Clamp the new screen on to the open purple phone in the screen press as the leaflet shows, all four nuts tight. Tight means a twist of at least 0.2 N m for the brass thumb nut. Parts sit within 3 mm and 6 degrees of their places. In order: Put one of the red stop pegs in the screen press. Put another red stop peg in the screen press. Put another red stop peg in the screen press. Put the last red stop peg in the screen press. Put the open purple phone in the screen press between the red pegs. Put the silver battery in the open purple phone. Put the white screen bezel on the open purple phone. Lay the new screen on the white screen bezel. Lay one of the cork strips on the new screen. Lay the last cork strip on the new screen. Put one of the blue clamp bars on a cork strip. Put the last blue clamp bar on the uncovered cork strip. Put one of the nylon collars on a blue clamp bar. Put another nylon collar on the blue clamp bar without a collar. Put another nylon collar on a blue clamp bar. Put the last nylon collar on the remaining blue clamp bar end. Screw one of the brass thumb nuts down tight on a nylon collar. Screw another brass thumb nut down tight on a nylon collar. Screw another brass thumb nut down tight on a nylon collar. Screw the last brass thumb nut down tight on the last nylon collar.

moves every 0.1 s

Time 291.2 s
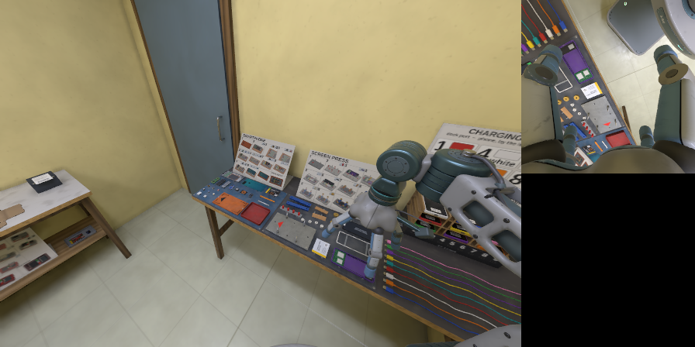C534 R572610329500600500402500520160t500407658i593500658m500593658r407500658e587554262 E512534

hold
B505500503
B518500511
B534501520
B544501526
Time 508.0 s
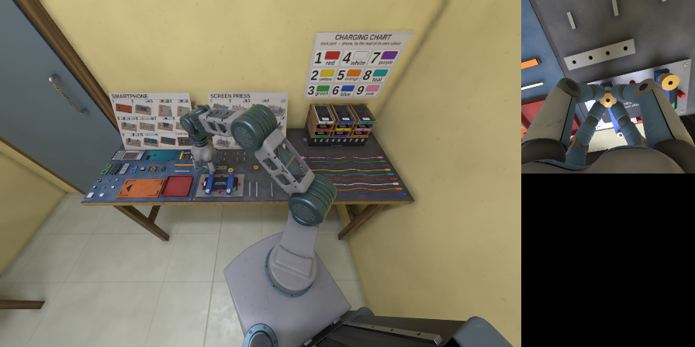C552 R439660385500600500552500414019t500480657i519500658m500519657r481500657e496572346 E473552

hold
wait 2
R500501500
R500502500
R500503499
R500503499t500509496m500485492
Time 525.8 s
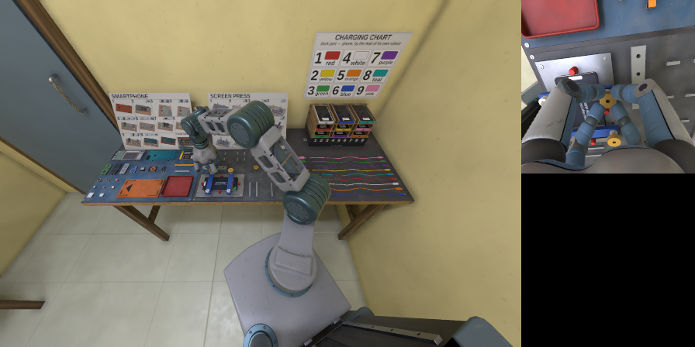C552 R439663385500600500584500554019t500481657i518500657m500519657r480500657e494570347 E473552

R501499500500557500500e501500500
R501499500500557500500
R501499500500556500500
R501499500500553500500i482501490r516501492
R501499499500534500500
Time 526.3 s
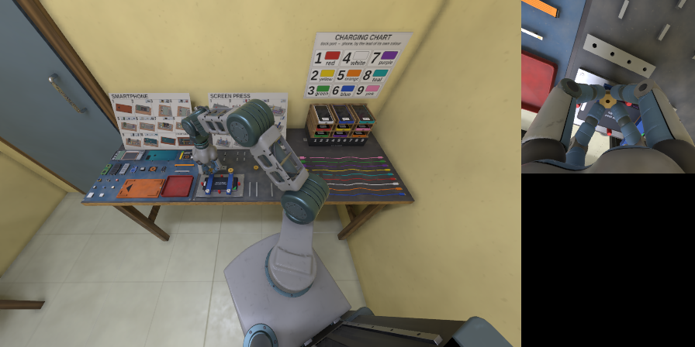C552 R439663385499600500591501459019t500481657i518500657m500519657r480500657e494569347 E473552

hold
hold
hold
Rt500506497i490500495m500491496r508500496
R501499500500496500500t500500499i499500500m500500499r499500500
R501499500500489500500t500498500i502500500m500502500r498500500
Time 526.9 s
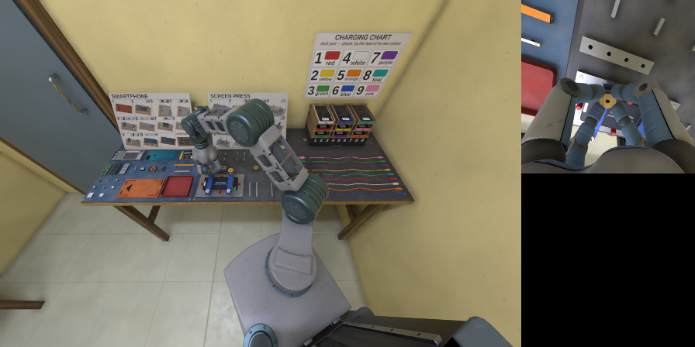C552 R440663385499600500591500459021t500480657i519500657m500520657r479500657e494569347 E473552

R500499499500481500500t500496500i504500500m500504500r496500500
R500500499500466500500t500495500i507500500m500506500r495500500e501504500
R500500500500451500500t500495500m500505501
R500500501500445500500
R500500500500444500500
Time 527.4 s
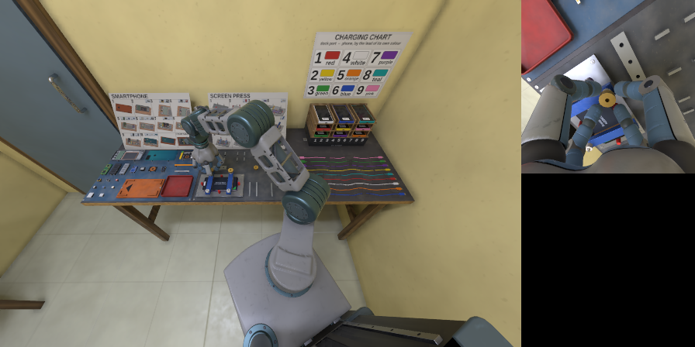C552 R440663385500600500594500533033t500474657i526500658m500526657r474500657e494570347 E473552

R500500499500443500500
R500500500500443500500e503504499
R500500500500444500500
R500500500500444500500
R500500500500443500500
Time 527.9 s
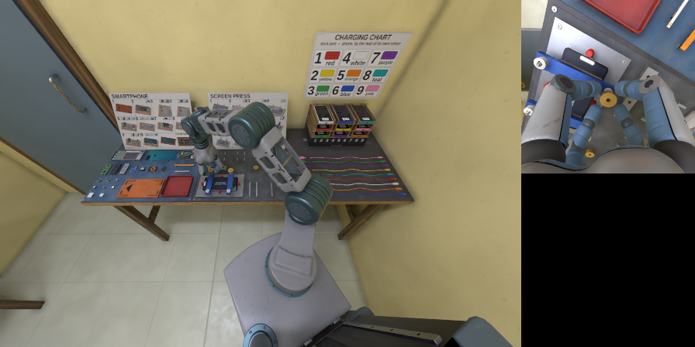C552 R440663385500600500518500598034t500473657i526500658m500526657r473500657e495571347 E473552

R500500500500443500500
R500500500499444500500
R500500500499444500500e501503501
R500500500500444500500
R500500500500444500500
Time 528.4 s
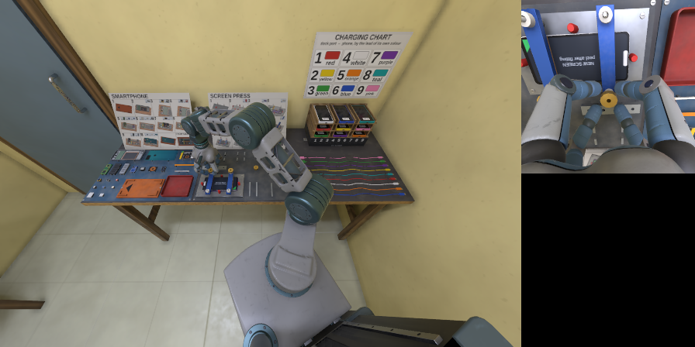C552 R440663385500600500425500566034t500473657i526500658m500526657r473500657e495571347 E473552

R500500500500444500500
R500500500500443500500e502503499
R500499500500443500500
R500500500500444500500
R500500500500444500500
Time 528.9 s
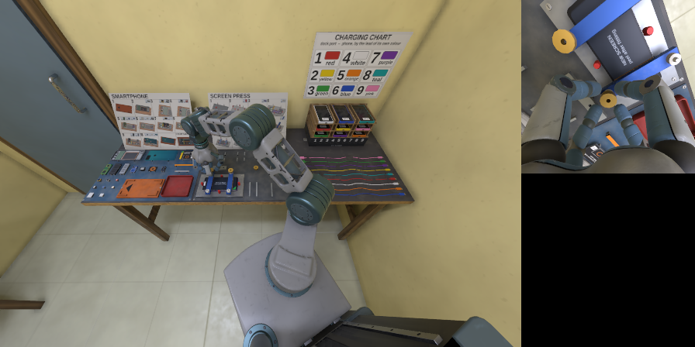C552 R440663385500600500405500468034t500473657i526500658m500526657r473500657e495572347 E473552

R500500500500444500500
R500499500500444500500e502505499
R500500500500444500500
R501500500500443500500
R500500500500443501500
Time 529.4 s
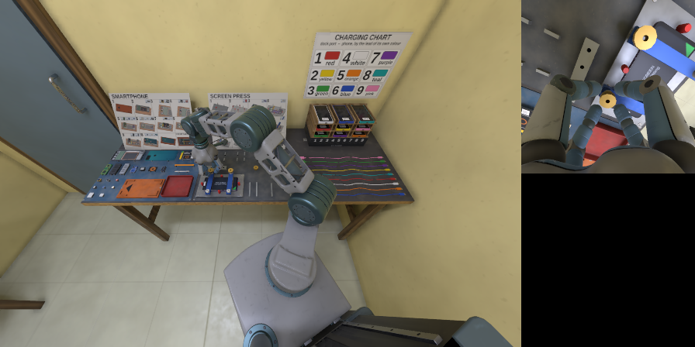C552 R440663385500600500480500402034t500473657i526500658m500526657r473500657e495574347 E473552

R499500500500444501500
R500500500500444500500
R500500500500444500500
R500500500500447500500e502503499
R500500500500467500500
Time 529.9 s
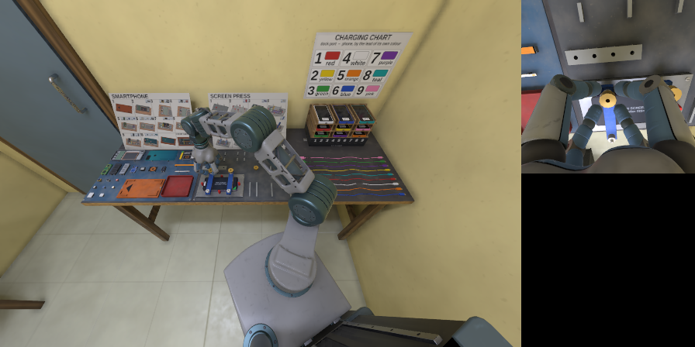C552 R440663385500600500570500429034t500473657i526500658m500526657r473500657e496574347 E473552

R500500500500488500500
hold
hold
Rt500504500i495500500m500495500r504500500
R500500500500503500500
R500500500500510500500t500504500i495500500m500495500r504500500
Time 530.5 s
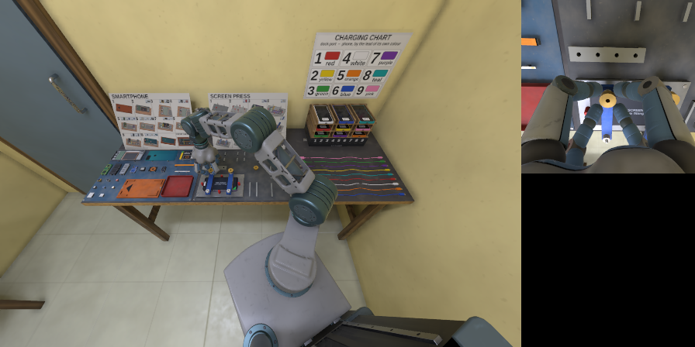C552 R440663385500600500572500431028t500476657i523500658m500523658r476500657e496574347 E473552

R500500500500519500500t500504500i495500500m500495500r504500500
R500500500501535500500t500504500i495500500m500495500r504500500
R500500500501549500500t500504501i494500500m500499500r504500501
R500500500500555500500t500501499i496500498m500495498r503500499
R500500500500556500500t500505497i489500494m500488494r510500495e500500500
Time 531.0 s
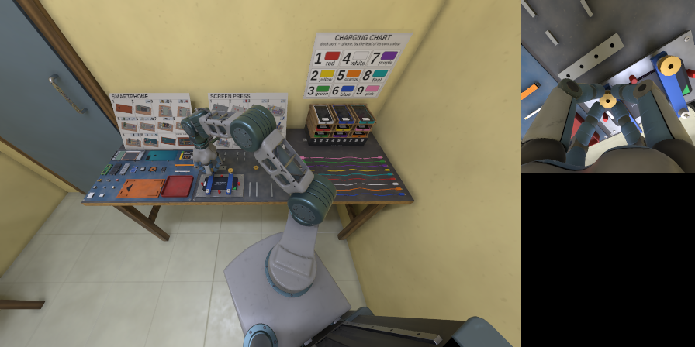C551 R440663385500600500512500401021t500480658i519500659m500520658r479500658e495573347 E473552

R500500500500557500500t500510494i483500490m500481490r516500491
R500499500500557500500i482500490m500481490r517500491
R500499501500556500500e501501500
R500499501500556500500
R500499501500557500500
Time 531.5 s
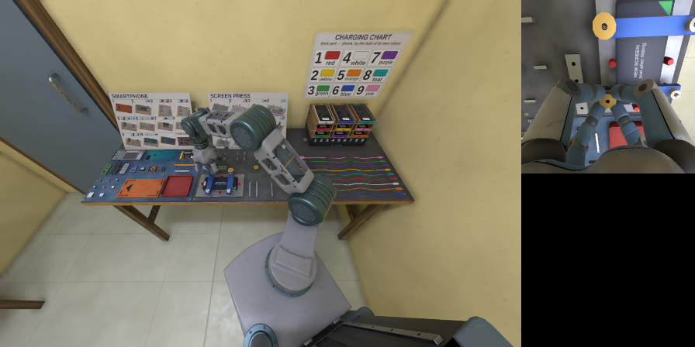C551 R439663385500600500421500439019t500481656i518500657m500519657r480500657e495573346 E473552

R500499501500557500500
R500499501500557500500
R501499501500557500500e500500501
R501499501500556500500
R501499501500556500500
